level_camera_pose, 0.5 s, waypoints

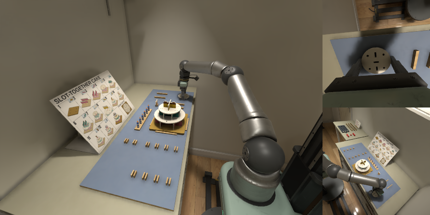R 153 491 1011, 0 100 0, -26 0 -97, 81. Base. Camera 518, -2 50 86, 100 3 0
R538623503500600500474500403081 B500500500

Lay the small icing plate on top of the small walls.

R525599468499600496474496403076
